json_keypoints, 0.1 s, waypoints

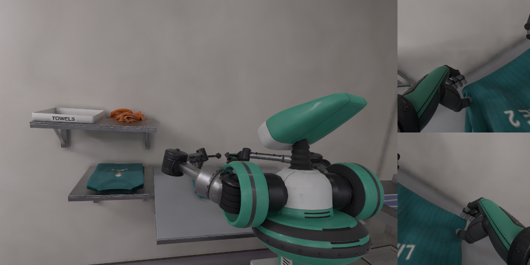R 773 -44 888, 39 3 -92, 92 -4 39, 33, tips 15 23 125, 21 71 125, 4 71 125, -13 72 122, -28 73 109. L 774 169 888, 42 -6 -91, -91 -2 -42, 36, tips 15 -22 124, 21 -72 125, 4 -72 125, -13 -73 122, -27 -75 110. Base. Camera -484 488 1354, 95 -23 -19, -22 -97 9
{"right": {"points": [726.3, -48.0, 998.5, 748.8, -42.9, 877.8, 797.8, -45.2, 898.5], "thumb": [14.7, 22.8, 124.6], "index": [21.3, 71.0, 125.3], "middle": [3.7, 70.9, 125.2], "ring": [-12.5, 71.7, 121.5], "little": [-27.9, 73.5, 109.4]}, "left": {"points": [723.4, 176.8, 996.2, 748.7, 169.0, 876.0, 799.1, 170.0, 899.3], "thumb": [14.7, -21.6, 124.1], "index": [20.9, -72.0, 125.1], "middle": [3.9, -72.3, 125.2], "ring": [-12.6, -73.1, 121.8], "little": [-27.3, -75.0, 109.6]}, "base": [0.0, 0.0, 0.000]}

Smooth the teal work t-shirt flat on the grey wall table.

{"right": {"points": [722.5, -41.7, 1030.9, 735.1, -39.9, 907.8, 792.0, -43.8, 928.5], "thumb": [14.7, 19.1, 124.6], "index": [21.3, 74.1, 125.3], "middle": [3.7, 74.5, 125.2], "ring": [-12.5, 74.8, 121.5], "little": [-27.9, 76.6, 109.3]}, "left": {"points": [721.1, 172.6, 1029.7, 734.0, 171.8, 906.1, 794.2, 171.5, 929.2], "thumb": [14.6, -17.4, 124.1], "index": [20.9, -76.1, 125.1], "middle": [3.9, -76.4, 125.1], "ring": [-12.6, -76.7, 121.7], "little": [-27.3, -79.0, 109.5]}, "base": [0.0, -0.4, 0.000]}
